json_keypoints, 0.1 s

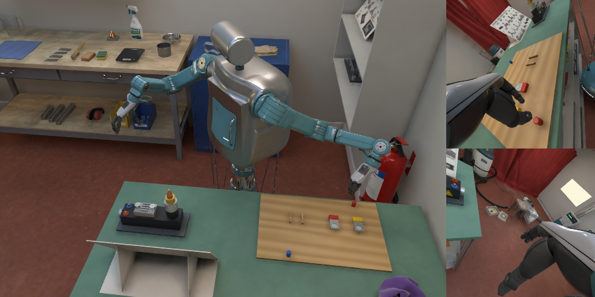R 471 -314 223, 0 0 -100, 100 0 0, 96, tips 15 -12 123, 21 106 124, 4 106 125. L -226 516 104, 1 0 -100, -99 -15 -1, 12, tips 15 -28 124, 15 -66 125, 6 -44 75. Base. Camera 850 1172 1283, -41 -66 -64, -84 54 -1
{"right": {"points": [471.3, -314.5, 342.9, 413.3, -314.5, 222.9, 529.3, -314.4, 222.9], "thumb": [15.0, -12.0, 123.1], "index": [21.2, 105.6, 124.3], "middle": [4.0, 106.3, 125.3]}, "left": {"points": [-227.5, 515.3, 223.5, -242.3, 513.1, 103.4, -210.5, 518.0, 103.7], "thumb": [15.3, -27.6, 124.3], "index": [15.3, -66.0, 125.2], "middle": [6.1, -43.6, 74.7]}, "base": [0.0, 0.0, 0.000]}

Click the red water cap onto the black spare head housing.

{"right": {"points": [471.6, -314.5, 342.8, 413.6, -314.6, 222.8, 529.6, -314.6, 222.8]}, "left": {"points": [-239.2, 521.1, 209.5, -254.5, 517.2, 89.5, -223.9, 525.3, 89.6], "thumb": [15.3, -27.7, 124.3], "index": [14.7, -65.8, 125.6], "middle": [6.0, -43.0, 74.3]}}
